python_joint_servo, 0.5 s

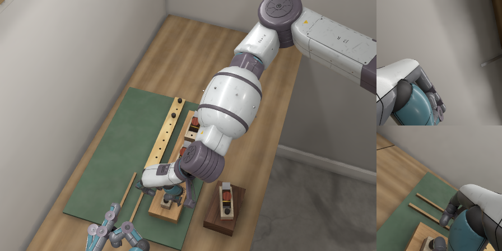R joints 99 32 -108 115 38 -72 94, 627 13 83, -1 0 -100, 100 8 -1, 12, tips 24 35 133, 26 81 135, 8 54 93. L joints 15 46 4 132 61 -22 91, 603 221 432, 34 -93 17, -94 -34 -1, 0, tips 29 -54 100, 26 -60 154, 8 -54 93. Torso joints 534. Base. Camera 369 444 1130, 22 -54 -81, -92 -38 1
right.servo_j([1.724, 0.552, -1.889, 2.010, 0.656, -1.254, 1.637])
right.gripper.move(0.012)
right.move_thumb(0.024, 0.035, 0.133)
right.move_index(0.026, 0.081, 0.135)
right.move_middle(0.008, 0.054, 0.093)
left.servo_j([0.259, 0.799, 0.075, 2.299, 1.069, -0.390, 1.591])
left.gripper.move(0.000)
left.move_thumb(0.029, -0.054, 0.100)
left.move_index(0.026, -0.060, 0.154)
left.move_middle(0.008, -0.054, 0.093)
torso.move(0.534)
base.move(0.000, 0.000, 0.000)

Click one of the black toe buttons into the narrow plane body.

right.servo_j([1.712, 0.543, -1.903, 1.986, 0.634, -1.235, 1.645])
right.move_index(0.027, 0.080, 0.135)
right.move_middle(0.009, 0.055, 0.093)
left.servo_j([0.265, 0.800, 0.074, 2.297, 1.071, -0.391, 1.591])
left.move_thumb(0.029, -0.055, 0.100)
left.move_middle(0.008, -0.055, 0.093)
torso.move(0.533)
